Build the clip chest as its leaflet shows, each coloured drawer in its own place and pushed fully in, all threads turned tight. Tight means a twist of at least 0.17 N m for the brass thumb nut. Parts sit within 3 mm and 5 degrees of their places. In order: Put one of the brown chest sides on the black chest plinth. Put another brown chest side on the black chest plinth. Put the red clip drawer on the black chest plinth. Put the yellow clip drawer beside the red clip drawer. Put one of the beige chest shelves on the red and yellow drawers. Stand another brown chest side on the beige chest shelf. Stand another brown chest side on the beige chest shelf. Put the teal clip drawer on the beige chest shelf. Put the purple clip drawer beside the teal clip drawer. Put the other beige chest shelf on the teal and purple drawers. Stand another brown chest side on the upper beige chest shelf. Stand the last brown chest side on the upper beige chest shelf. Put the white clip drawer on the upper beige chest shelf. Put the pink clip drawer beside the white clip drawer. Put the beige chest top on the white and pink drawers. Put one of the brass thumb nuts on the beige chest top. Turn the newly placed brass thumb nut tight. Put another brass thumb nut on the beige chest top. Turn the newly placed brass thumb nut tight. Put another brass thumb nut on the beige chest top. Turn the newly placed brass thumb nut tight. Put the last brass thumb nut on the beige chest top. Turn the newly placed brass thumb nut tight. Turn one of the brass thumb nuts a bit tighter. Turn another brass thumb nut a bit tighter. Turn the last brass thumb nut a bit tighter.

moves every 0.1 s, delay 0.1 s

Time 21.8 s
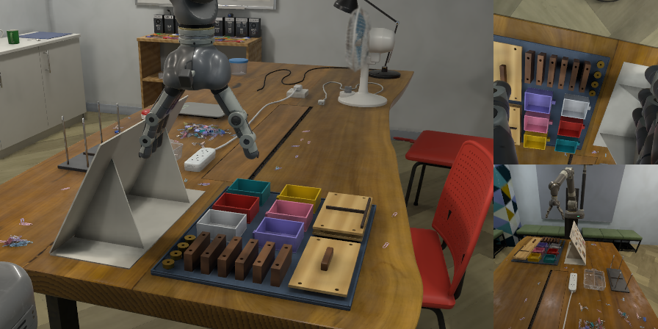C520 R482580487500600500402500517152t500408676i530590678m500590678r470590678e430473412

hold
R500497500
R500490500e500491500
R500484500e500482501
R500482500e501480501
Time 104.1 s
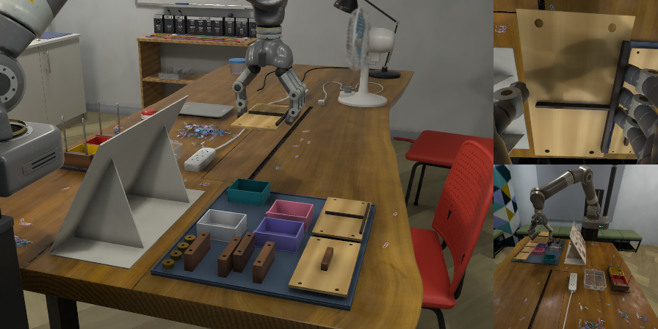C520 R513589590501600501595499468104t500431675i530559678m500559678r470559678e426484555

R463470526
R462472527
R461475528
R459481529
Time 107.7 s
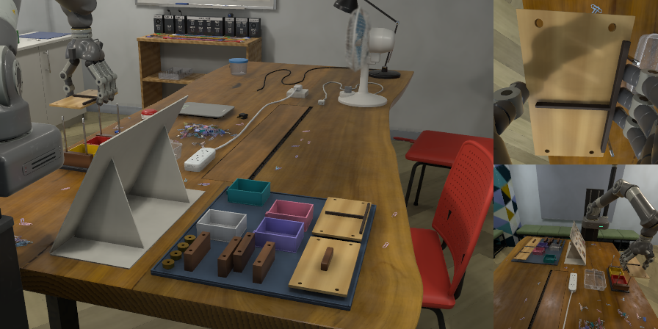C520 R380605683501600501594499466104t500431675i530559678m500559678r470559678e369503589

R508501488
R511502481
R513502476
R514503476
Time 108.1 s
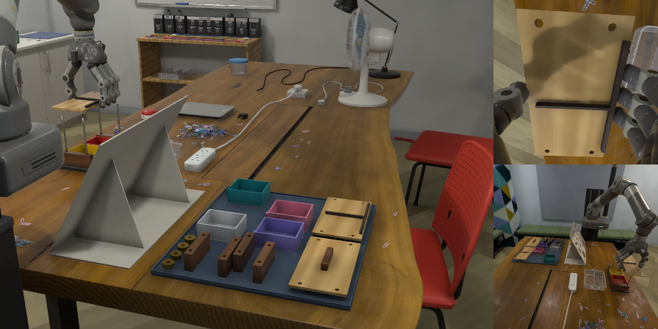C520 R384606675501600501594500466104t500431675i530559678m500559678r470559678e370497585

R512504479499500500500
R507506488
R502508496
R500509500
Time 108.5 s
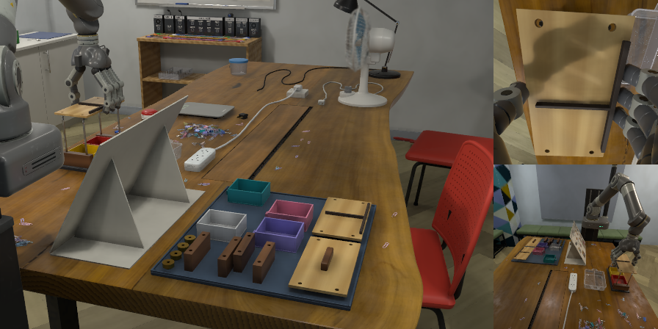C520 R388609669501600500594500466104t500431675i530559678m500559678r470559678e371494583

R500508500
R500508500
R500508500
R500505500
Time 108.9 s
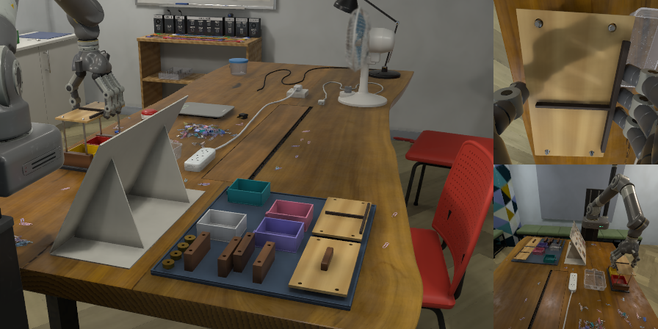C520 R388613669501600500594499466104t500431675i530559678m500559678r470559678e371496584

hold
hold
R500504500
R500511500
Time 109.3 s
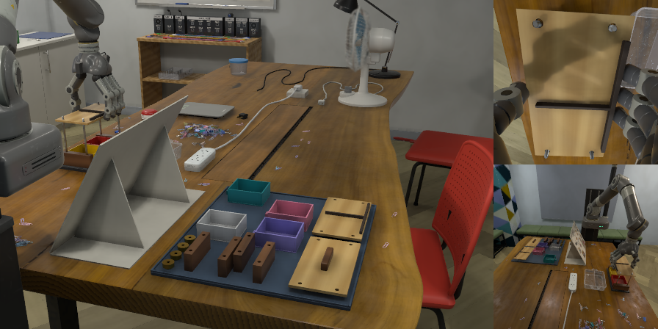C520 R388613669501600500594499466104t500431675i530559678m500559678r470559678e371496584

R500520500
R500526500
R500530500
R501530500
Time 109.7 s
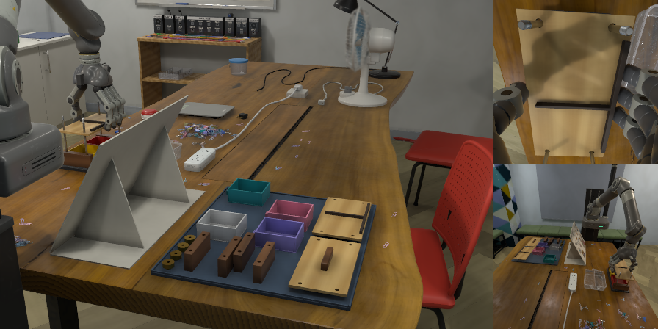C520 R388625669501600500594499466104t500431675i530559678m500559678r470559678e371502588

R501527500t500519501m500490500
R500523500
R500517500
R501511500
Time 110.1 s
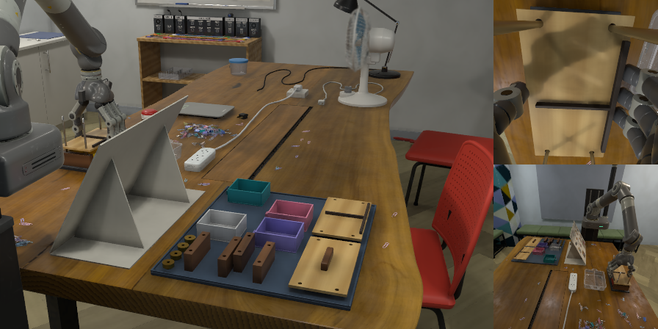C520 R388635669501600500594499466104t500431675i530559678m500559678r470559678e371507592

R500505500
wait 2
Rt500509501i500495500m500495500r500495500
Rt500499500i500499500m500499500r500499500
Rt500498500i500502500m500502500r500502500
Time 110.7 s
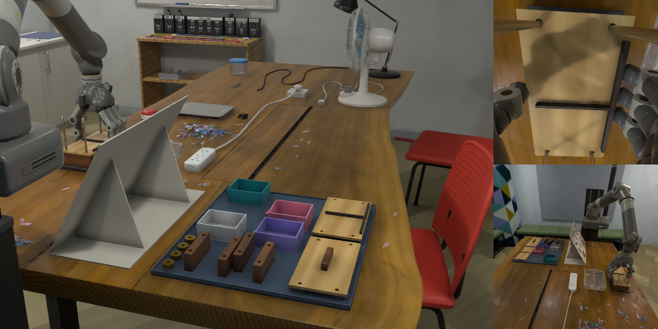C520 R388637669501600500594499466106t500430675i530560678m500560678r470560678e371508592

Rt500498500i500503500m500503500r500503500
Rt500497500i500504500m500504500r500504500
Rt500495500i500508500m500508500r500508500
Rt500497500
Rt500500501
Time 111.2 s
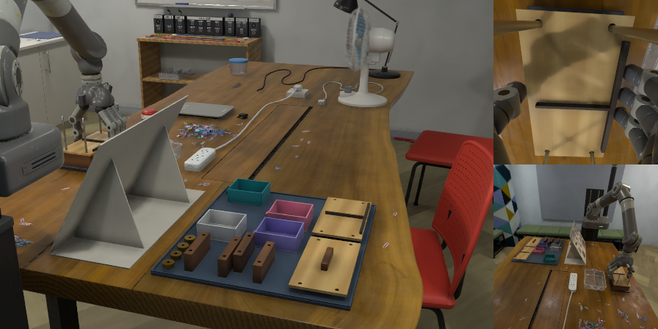C520 R388637669501600500594499466116t500426675i530566678m500566678r470565678e371508592

Rt500502500
Rt500503500
Rt500502500
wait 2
R500499500
R500497500
R500493500
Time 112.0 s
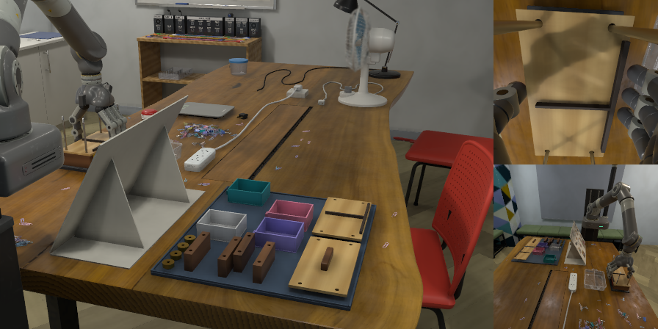C520 R388636669501600500594499466117t500428676i530569678m500569678r470569678e371508592

R500487499
R500480500
R500480500
R500485500
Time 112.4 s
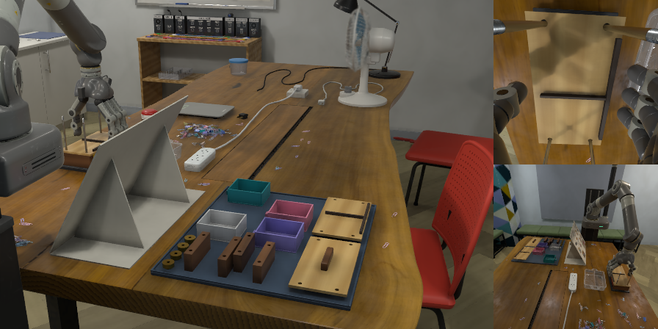C520 R388629669501600500594499466117t500428676i530569678m500569678r470569678e371503589

R501492500
R501497500
hold
hold
Rt500499501i500504500m500502501r500504500
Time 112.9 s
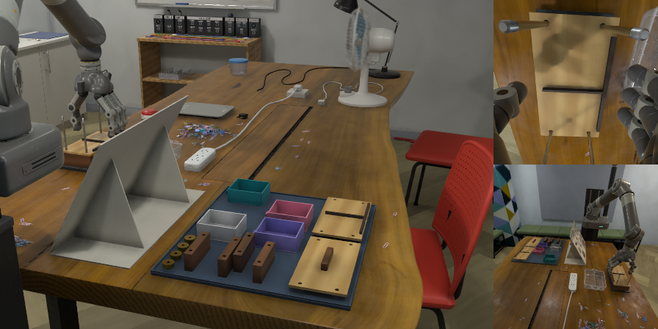C520 R388627669501600500594499466117t500428676i530569678m500569678r470569678e371502589

Rt500494502i500518498m500507501r500518498
Rt500490502i500537491m500514501r500538491
Rt500486501i500543485m500518500r500541487
Rt500486499i500537483m500515499r500536483
Rt500490499i500522486r500522486
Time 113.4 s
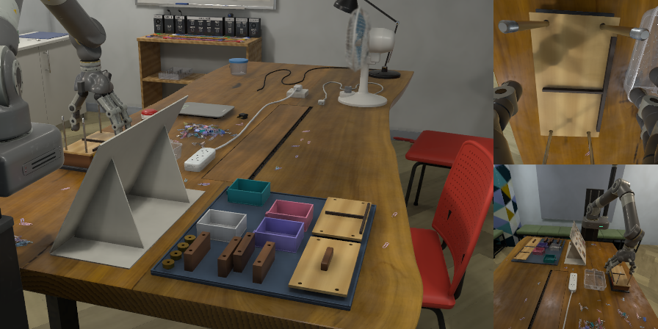C520 R388627669501600500594499466145t500417677i530608669m500586679r470607669e371502589

Rt500493499i500511491r500513490
Rt500496499
Ri500503497
R500496500t500508500i500505495m500491500
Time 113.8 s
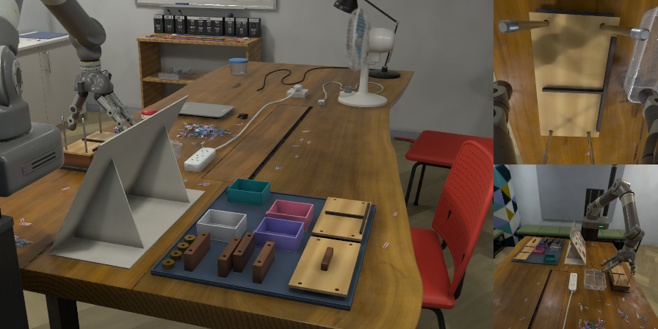C520 R388627669501600500594499466152t500408676i530619662m500591678r470624657e371502589

R500489500t500512500m500488500
R500477500m500488500
R500463500t500509499m500489499
R502454498t500507499m500489500
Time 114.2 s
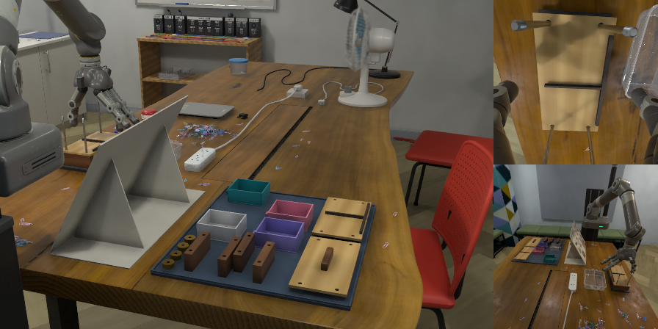C520 R388619669501600500594499466135t500419676i530619662m500578678r470624657e371498585

R507450496500502500500t500507500m500495500
R518454490500506500500t500507500m500496500
R531465481499510500500t500498501i500505496m500495501r500499501
R539473475499512500500t500498500i500505495m500498500r500501500
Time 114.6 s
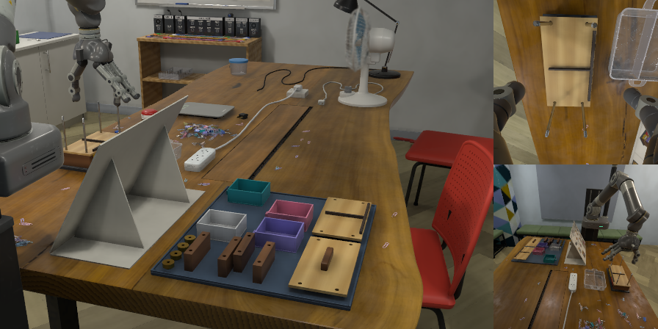C520 R393599666501600501592500460120t500427676i530619662m500570678r470624657e373487577

R541477472499513501500t500502499
R539478470499514501500t500501500m500499500
R539479468499514500500t500506500i500502498m500491500r500497502
R538479467499513500500t500503500i500505495m500501500r500500499
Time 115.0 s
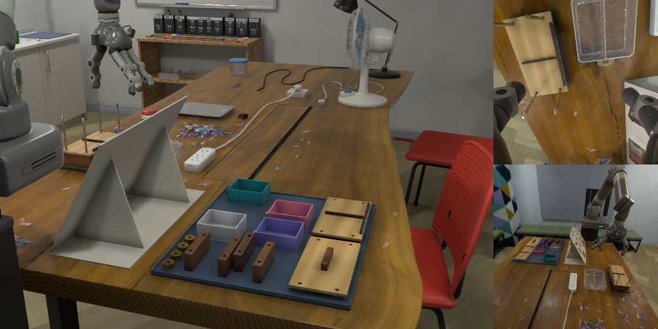C520 R409590655500600501583500444118t500427676i530620662m500568678r470625657e377481570

R537479465499513500500t500505500i500505496m500496500r500500499
R535480463499513500500t500501500m500505500r500503497
R533480462499513500500r500503497
R532481461499513499500i500504496r500503497
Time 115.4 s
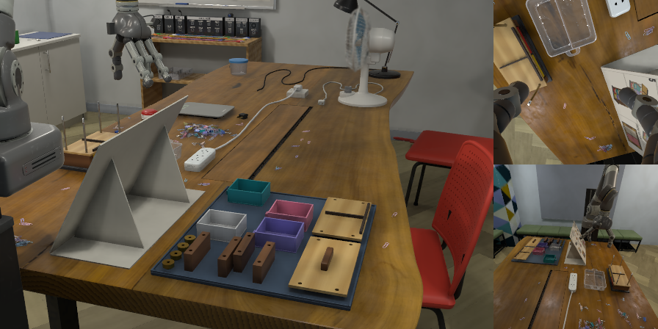C520 R427580637500600500568501427112t500430676i530622660m500566678r470619662e382471556

R531482460499513499500
R530485458499513500500r500503497
R529489456499513500500i500504496r500503497
R529493454499513500500r500504497
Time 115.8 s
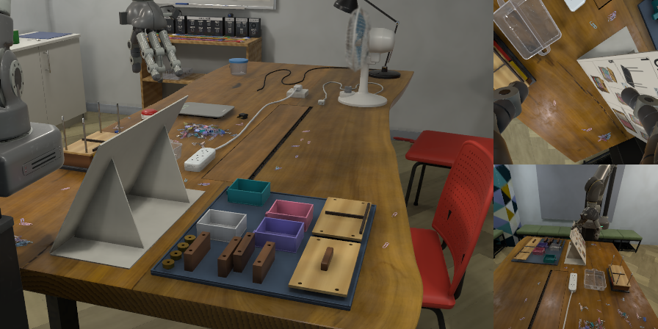C520 R439573621500600500554500416115t500429676i530621660m500568678r470617664e385467547

R527497453499513500500r500505496
R525499452499513500500
R524500451499513500500r500505496
R523500451499512500500r500505496
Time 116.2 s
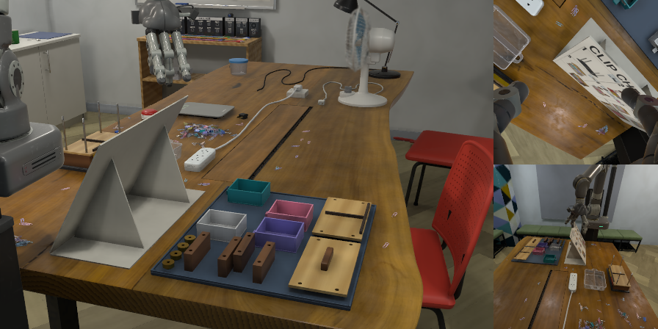C520 R451571600500600500536500407115t500430676i530621660m500568678r470620661e388463535

R521501450499512500500
R520501450499512499500
R519502449500512499500
R517506449500511500500
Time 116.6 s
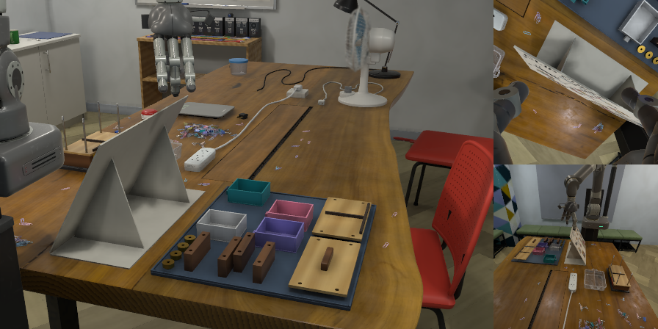C520 R461572578500600500518500402115t500430676i530622660m500568678r470624658e389460524

R516512450499511500500
R514519453499510500500
R513525455499510500500
R512530457499509500500
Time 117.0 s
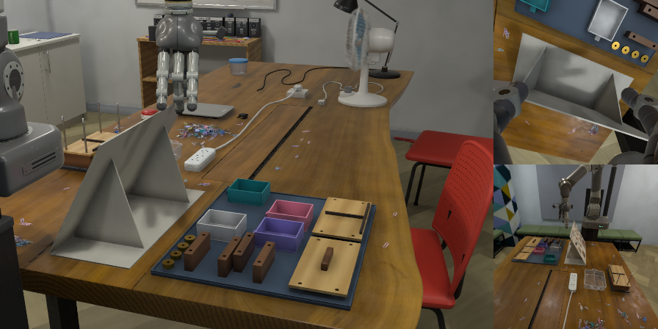C520 R468577556500600501501501400115t500430676i530622660m500568678r470625657e391460517

R510534460499508499500
R509537462499508499500
R509537462500508499500
R509537462500507499500
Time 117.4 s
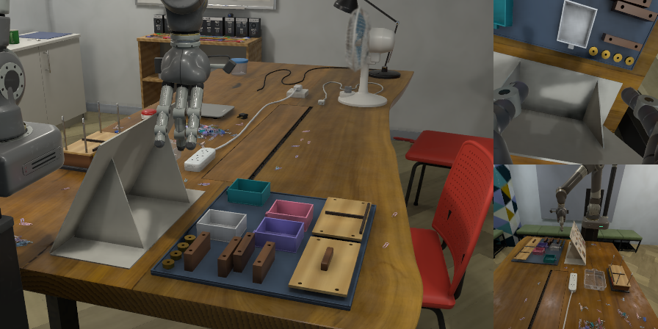C520 R473594535499600500486500401115t500429676i530622660m500568678r470625657e399463529

R507537461499507499500
R507537461499507499500
R507537462500507499500
R506538467500507499500
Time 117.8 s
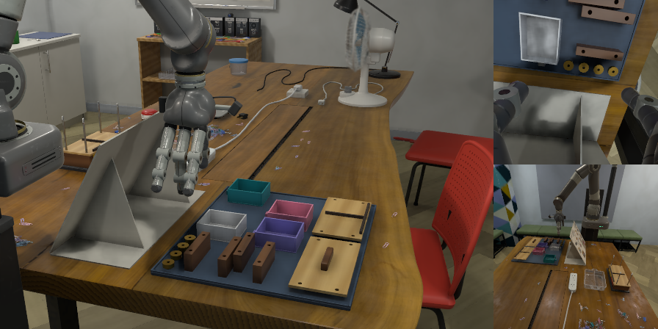C520 R476611518499600500475500403115t500429676i530622660m500568678r470625657e415469537

R504540475500505499500
R502536486
R502526495500501499500
R501514500
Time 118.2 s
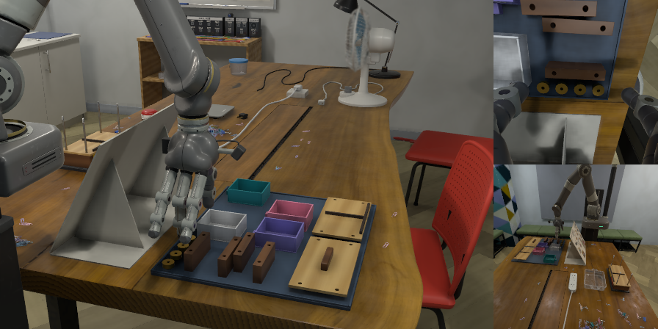C520 R478627509500600500469500405115t500429676i530622660m500568678r470625657e430477537

R500505501
hold
hold
R500506500
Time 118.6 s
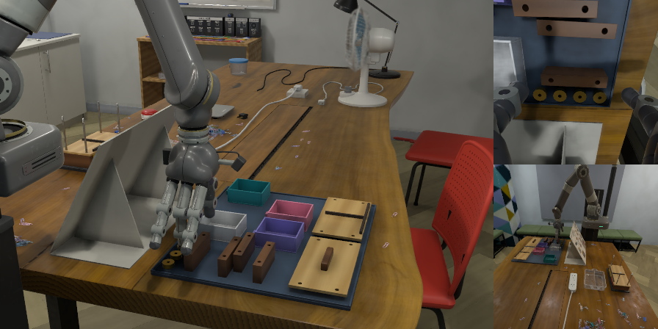C520 R478629509500600500469500405115t500429676i530622660m500568678r470625657e431478537

R500513500
R500519500
R500521500
R500518500
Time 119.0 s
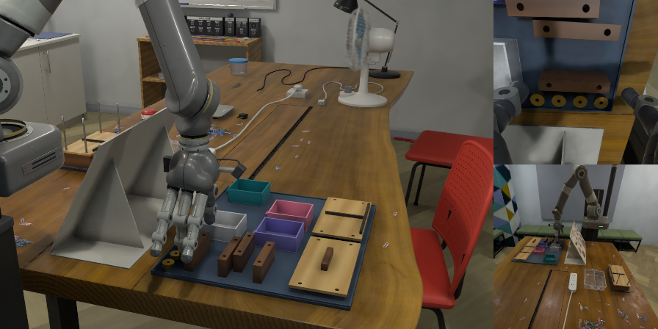C520 R478636509500600500469500405115t500429676i530622660m500568678r470625657e438482537

R500512500500500500500
R500506500
R499502500
hold
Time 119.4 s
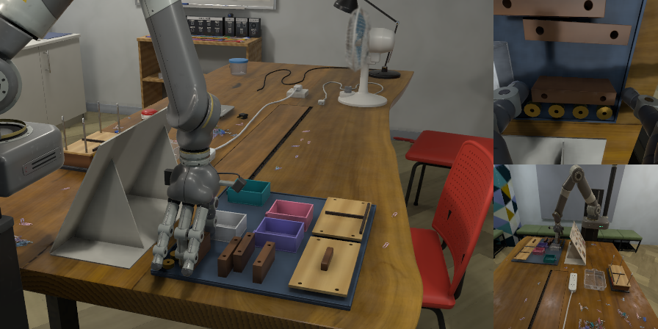C520 R478640509500600500469500405115t500429676i530622660m500568678r470625657e440484536

hold
Rt500504500i500503497m500497500
Rt500505500m500496500
hold
Rm500496500
